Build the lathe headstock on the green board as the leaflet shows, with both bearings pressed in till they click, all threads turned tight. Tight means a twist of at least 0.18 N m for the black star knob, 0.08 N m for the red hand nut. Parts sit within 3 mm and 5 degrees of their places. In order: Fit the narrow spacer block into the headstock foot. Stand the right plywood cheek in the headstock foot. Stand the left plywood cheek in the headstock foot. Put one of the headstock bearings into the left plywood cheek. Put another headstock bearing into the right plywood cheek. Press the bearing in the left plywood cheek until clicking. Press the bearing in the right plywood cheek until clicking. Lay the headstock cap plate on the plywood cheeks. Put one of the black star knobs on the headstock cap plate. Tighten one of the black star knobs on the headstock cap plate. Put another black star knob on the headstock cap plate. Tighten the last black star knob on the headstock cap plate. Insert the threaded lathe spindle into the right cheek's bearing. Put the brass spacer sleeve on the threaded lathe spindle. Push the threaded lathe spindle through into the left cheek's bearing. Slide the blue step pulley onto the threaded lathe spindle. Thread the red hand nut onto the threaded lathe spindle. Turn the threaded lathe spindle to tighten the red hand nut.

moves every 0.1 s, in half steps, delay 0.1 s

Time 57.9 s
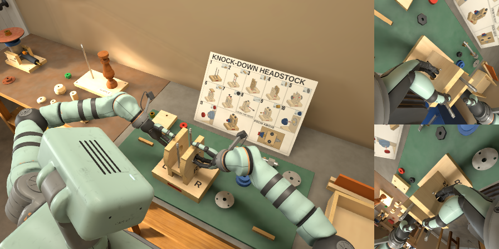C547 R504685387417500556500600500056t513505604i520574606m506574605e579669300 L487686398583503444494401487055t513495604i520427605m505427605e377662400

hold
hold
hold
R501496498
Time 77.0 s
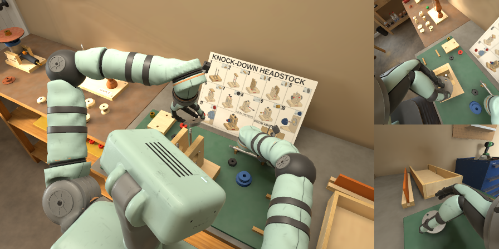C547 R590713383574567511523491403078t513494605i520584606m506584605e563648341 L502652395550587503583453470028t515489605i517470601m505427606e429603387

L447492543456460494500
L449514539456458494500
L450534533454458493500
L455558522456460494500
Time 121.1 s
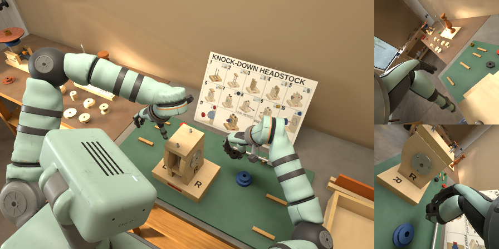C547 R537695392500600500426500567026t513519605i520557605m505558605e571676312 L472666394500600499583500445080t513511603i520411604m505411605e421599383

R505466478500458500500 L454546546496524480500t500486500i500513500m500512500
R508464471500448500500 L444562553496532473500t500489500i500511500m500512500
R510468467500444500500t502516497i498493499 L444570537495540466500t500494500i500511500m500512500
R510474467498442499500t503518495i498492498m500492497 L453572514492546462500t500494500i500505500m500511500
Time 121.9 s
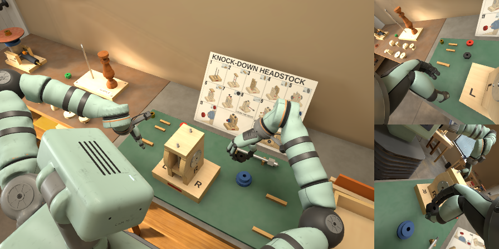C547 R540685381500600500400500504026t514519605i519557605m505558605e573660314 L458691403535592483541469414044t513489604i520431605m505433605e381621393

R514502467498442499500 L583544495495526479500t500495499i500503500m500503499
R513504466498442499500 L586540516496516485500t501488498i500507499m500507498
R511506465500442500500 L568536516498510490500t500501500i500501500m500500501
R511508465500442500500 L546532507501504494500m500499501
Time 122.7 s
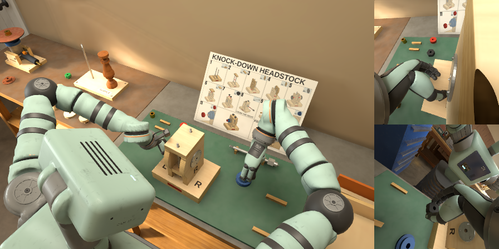C547 R546688367500600500434500425026t514520604i519557605m505558605e572643315 L482710401548582468509459409037t512485604i520435605m506435605e396635402

R480484504501438498500 L504512497t502504501
R468474520500436500500t500516496i499492498m500492497 L504506497
R462470526500436500500t499514496i499493498 Lt503504501
R462468526500436500500t499513497m500493498 Lt504505501m500498501
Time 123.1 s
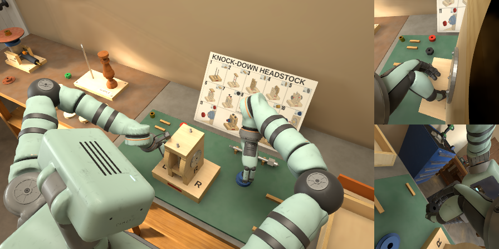C547 R542685367500600500482500402026t514520605i519557605m505558605e564632322 L482713401548582468509460409036t511485604i520435605m506436605e397636403

R462468526500436500500 Lm499497501
R463468524502438501500t501514497i499494499
R464470522502438501500 Lt504505500m499496501
R466470523502438501500 Lt505506500m499495501
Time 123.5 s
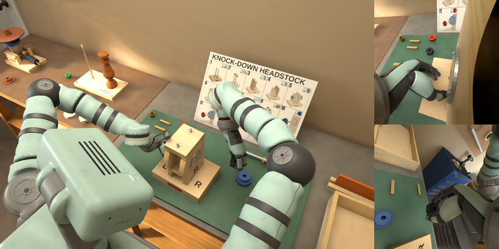C547 R534679373500600500530500405026t512519604i519557605m506558605e550621329 L482713401548582468508460409036t511485604i520435605m506437605e397636403

R465470525500438500500t502514497
R464470522500438500500 Lm499495502
R464472522502440501500 Lt506507501m499494502
R466474523502440501500
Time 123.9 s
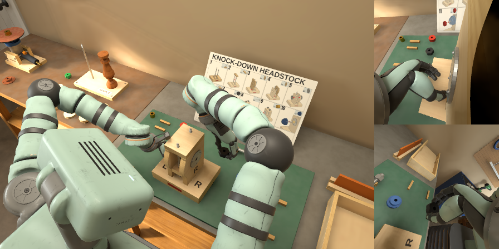C547 R525673379500600499571499429026t512519605i519557605m506558605e538613331 L482713401548582468508460409036t511485604i520435605m506437604e397636403

R469474522502440501500 Lt507507501m499493502
R469476522500442500500 Lt507508501
R469478522500442500500 Lm499492502
R469482522502442501500 Lt508509501
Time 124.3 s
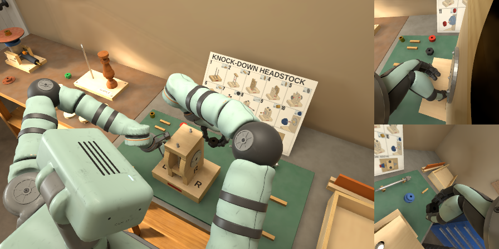C547 R518668385500600499595500468026t512519605i519557605m506558605e532608330 L482713401548582468508460409036t511485604i520435605m506437605e397636403

R470484525502440501500
R470484525502440501500t502516496i499493498m500492497e507502499 Lt508510500m498491502
R470486525501438503500t502518495i499492498m500491497
R470492528501436503500t502520494i499491497m500490496 Lt509511500m498490502
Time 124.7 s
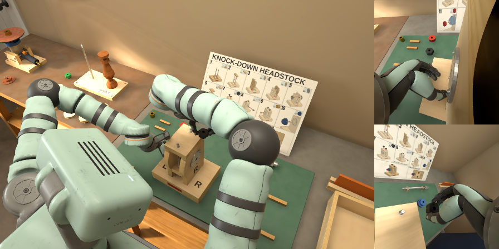C547 R511665390501600500600499509026t512519605i519557605m506558605e532606329 L482713401548582468508460409036t511485605i520435605m506437605e397636403

R472496529502436501500
R472500529502438501500
R478502522500450500500 Lt510511500m498489502
R486502515500464500500 Lt510512500
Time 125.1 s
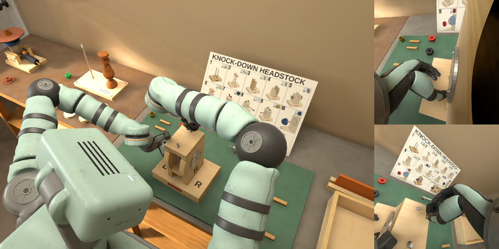C547 R503664398500600500580500559026t513519604i519557605m506558605e535608329 L482713401548582468508460409036t511485604i520435605m505437605e397636403

R494500508502480501500t502517495i499492498m499492497 Lm498488502
Rt502514497i500494499m499493498
Lt511513500m498487502
hold
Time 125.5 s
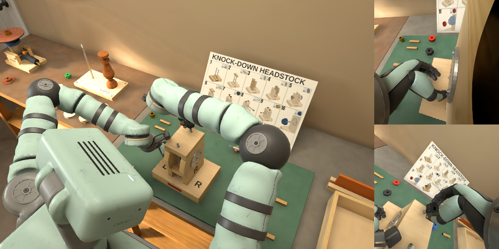C547 R501664400501600500569500572026t513519604i519557605m506558605e536609329 L482713401548582468508460409037t512485604i520435605m505437605e397636403

Rt501514497
Lm498487502
R504498496 Lt510513500m499487502
R507498495 Lt510513500m499486502
hold
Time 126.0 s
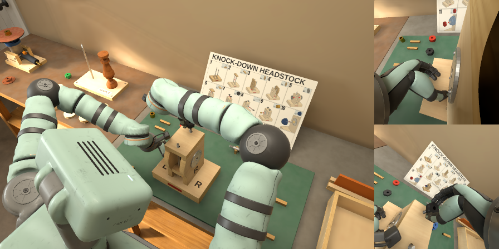C547 R501664400500600500569500572026t513519604i520557605m505558605e537609329 L482713401548582468508460409038t513486604i520435605m505436605e397635403

hold
hold
R501504498497498501500
R503510499
R503512499498500499500
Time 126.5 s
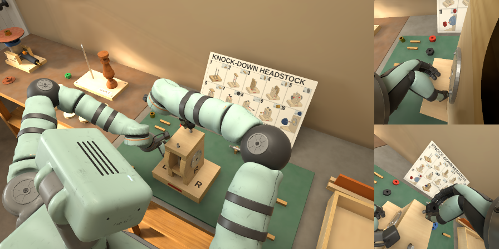C547 R501665400500600500569500572026t513519604i520557605m505558605e537610329 L482713401548582469508460409039t513487604i520435605m505435605e397635403

R501510498
R502508496 Lm499486502
R504506497
hold
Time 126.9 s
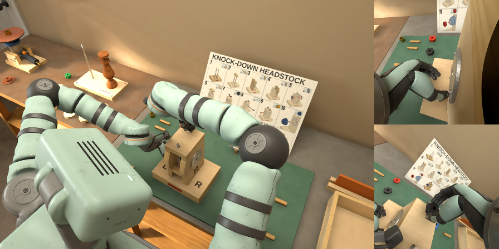C547 R501668400501600498569501573026t513519605i520557605m505558605e537611330 L482713401548582469508460409039t513487604i520435605m505435605e397635403

hold
hold
Re506514505
Rt501512497m500494498e511524510
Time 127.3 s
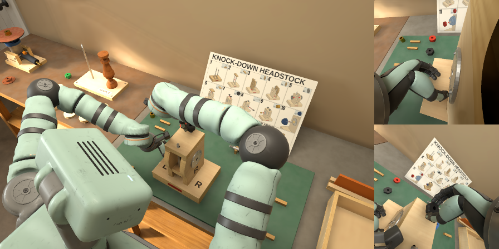C547 R501668401501600498569501573026t513519605i520557605m505558605e537611331 L482713401548582469508460409039t513487604i520435605m505435605e397635403

Re512528511
R502500496i499494498 Lt509513501m499486503
R502504496
R502504496500506500500
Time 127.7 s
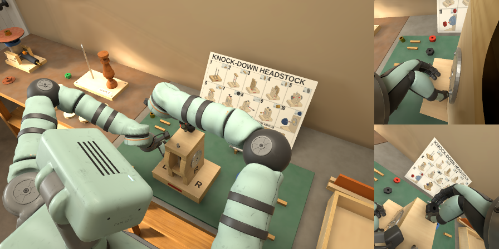C547 R501669401501600498569501573026t513519604i520557605m506558605e539616332 L482713401548582469508460409039t513487605i520435605m505435605e397635403

R504504497500516500500
R504502497500532500500 Lt508513499
R502500496500548500500
R504498497500570500500
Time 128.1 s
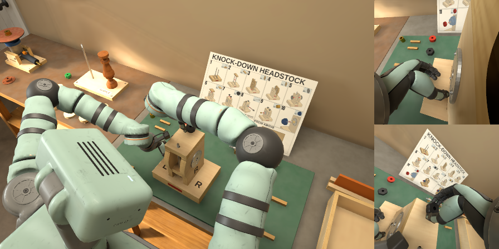C547 R501670400500600498581501559026t513519604i520557605m506558605e536615334 L482713401548582468508460409039t513486605i520435605m505435606e397635403

R504500496500588500500t502515497i499494499m500493498 Lt508513499m499485501
R503500495500596500500t502517496i499493499m500492498
R502498496500594500500
R502498496500560500500 Lt507513499
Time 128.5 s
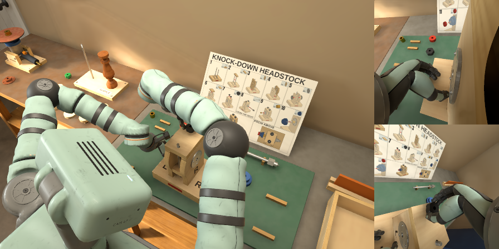C547 R501670400499600498600501505026t513519604i520557605m506558605e520616338 L482713401548582469508460409039t513487604i520435605m506435605e397635403

Rt502516496 Lm498485502
R503500495500502500500 Lt507512500
hold
Rt501512497i499493498m499493497 Lt507511500m499485502
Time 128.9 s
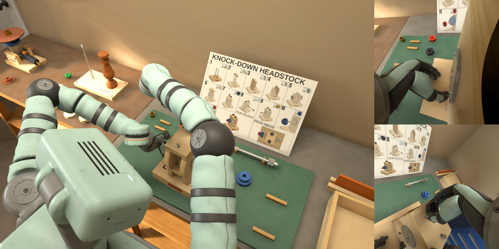C547 R501670400499600498598501479026t513520604i520558605m506559606e513618340 L482713401548582469508460409040t513488604i520435605m505435605e397635403

R502498496500496500500t500505499i499497499m500497499
R502496496500492500500t500499500i500501500m500501500 Lt507511500
R502496496501486503500t500499500i500501500m500501500e518504500 Lt507510500m499484502
R504498497501482503500t500498500i500502500m500502500
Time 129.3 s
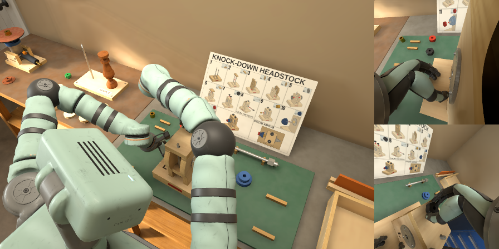C547 R501670400499600498598500481028t513519604i520558605m506559605e514617340 L482713401548582469508460409040t513487604i520435605m505435605e397635403

R504498497500468504500t499498500i500502500m500502500 Lt507510500
R504498497501450507500t499495500i500505500m500505500
R504498497500430509500t499494500i500506500m500506500 Lt507509501
R503498499500414509500t500496500
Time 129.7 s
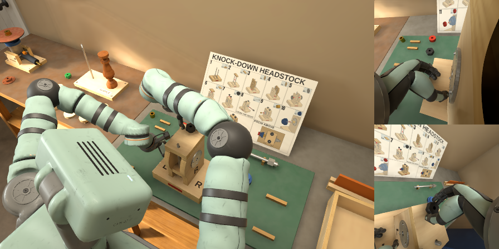C547 R501670400496600497599505514036t513515605i520563605m506564606e522616338 L482713401548582469508460409040t513487604i520435605m505435605e397635403

R503498499497408510500
R501496498495406511500m499501500e578522479 Lt507509500
R501498498494406508500m499500500
R503498499494406508500
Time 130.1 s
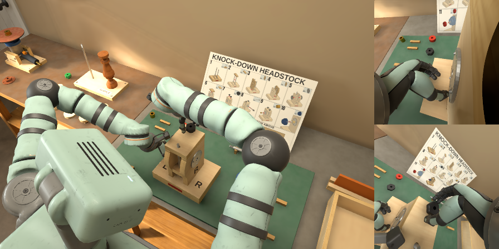C547 R501670400493599490565512575042t513512604i520566605m506567606e539617333 L482713401548582468508460409039t513486604i520435605m505434605e397635403

R503498499492406507500
R503498499491408504500 Lm499485501
R502498501492420503500
R500498500492434503500e506512501 Lt506509500
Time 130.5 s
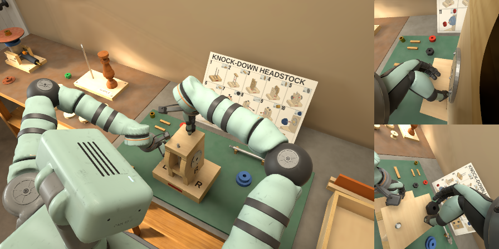C547 R501670400499598482509518598042t513512604i520566605m505567606e550623330 L482713401548582469508460409039t513486604i520435605m505434605e397635403

R501498498495456502500e484460492
Re479448487
R504496497500498500500
Lt506509501m499486502
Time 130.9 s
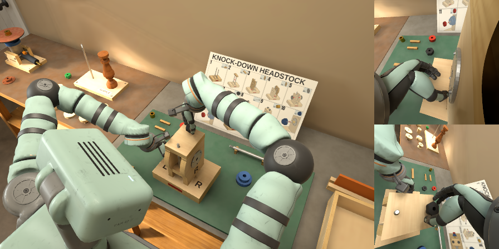C547 R501670400505598479475522594042t513512604i520566605m505567606e549618328 L482713401548582468508460409039t513487604i520435605m505434605e397635403

R504498497
Rt500501500i500499500m500498500
Rt500505500i500495500m500495500
Rm500495500
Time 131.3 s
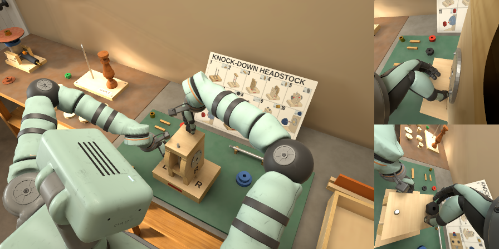C547 R501670400505598479475522594041t513512605i520566605m505566606e549618328 L482713401548582468508460409039t513486604i520435605m505434605e397635403

Rt500505500i500495500m500494500 Lt505509500
Rt500504500i500495500m500494500
Rt500504500i500495500m500494500 Lm500487502
Rt500499500i500495500m500499500
Rt500502500i499499500m500498499
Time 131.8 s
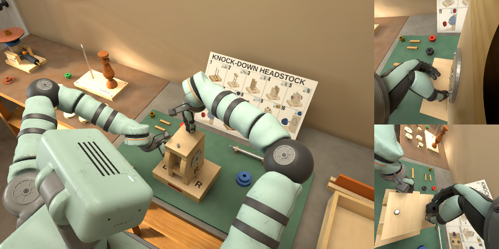C547 R501670400505598479476522594029t513517605i521558606m505560606e549618328 L482713401548582468508460409039t513487604i520435605m505434605e397635403

Rt500509498i499497499m500495498
Rt501515496i499494498m500492497
Rt501512498i499495499m500493498 Lt504508501
R501498498500504500500
R501498498500512500500
R501498498500528500500 Lm499487502
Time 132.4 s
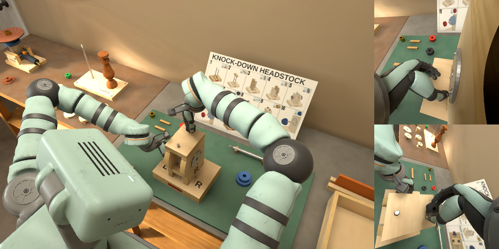C547 R501670400505598479478522595027t513518605i520558605m505559605e549618328 L482713401548582468508460409039t513486605i520435605m506434605e397635403

R504498497499546502500t501511497m500494498
R504498497497570501500t502512497 Lt503509500
R504498496498596499500t502513497i500495499m500493498
R504498496501610498500t502514497m500492498
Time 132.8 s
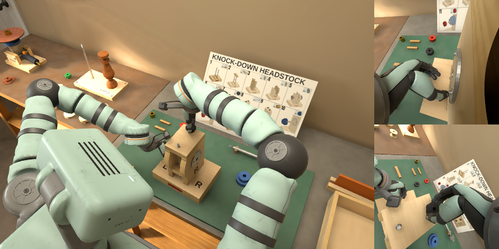C547 R501670400495597477520523595027t512519604i520558605m505559605e545614328 L482713401548582468508459409039t513486605i520435605m505434605e397635403

R504498496500614500500t502515496i499493498m500491497
R504498493498614499500
R502500492498614499500
R502498492498614499500
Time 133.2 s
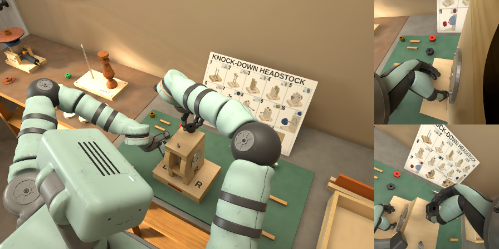C547 R501670400480597489586523546027t512520604i520558605m506560605e533609331 L482713401548582468508460409039t513487604i520435605m505434605e397635403

R500498491498614499500 Lt503508500
R497500492500614500500
R497498492500614500500
R497498492498614499500
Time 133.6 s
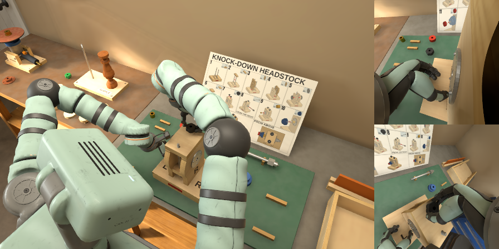C547 R502670400478597506594523474027t513520604i520558605m506560605e520612336 L482713401548582468509460409039t513487604i520435605m505435605e397635403

R495500493498612499500e471554530 Lm500487502
R494498495500612500500e486558529
R494500495499614502500
R493500496499614502500
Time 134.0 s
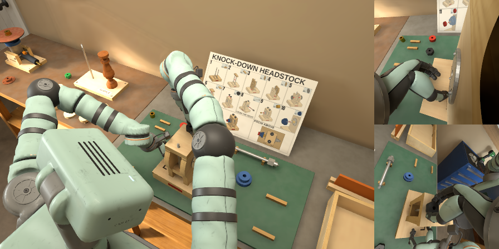C547 R502670400491598520542522412027t514520604i520559605m506560605e514621342 L482713401548582469509460409039t513487604i520435605m505434605e397635403

R493500496499614502500 Lt502507501
R495500497500614500500
R496500498500614500500
R496500500501614503500
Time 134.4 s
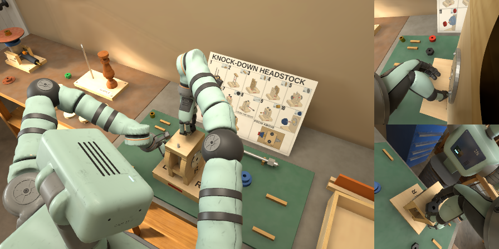C547 R501670400510598520459522411027t515520604i520559605m506559605e519627343 L482713401548582468509460409039t512486604i520435605m505434605e397635403

R496498500501614503500
R497498501502614501500t498515496
R498498504502614501500e576522473 L504506496m501488502
R499498502501616503500 Lt502508500
